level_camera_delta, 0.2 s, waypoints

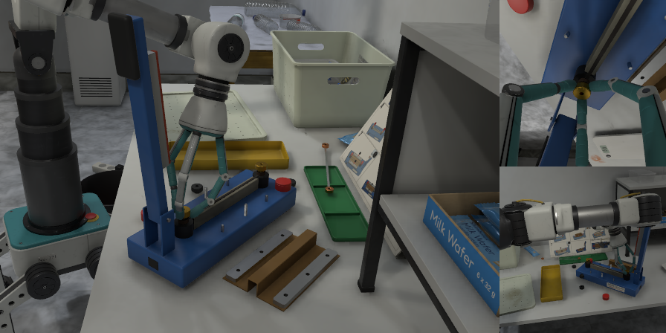R -96 484 769, -20 94 -28, 75 -3 -66, 19, tips 0 -16 199, 12 9 198, -15 7 200. Base. Camera 1282, 2 45 89, 100 -4 0

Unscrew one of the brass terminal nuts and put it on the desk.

R499499501515429521485t500509497i490492496m516494494 B500500500
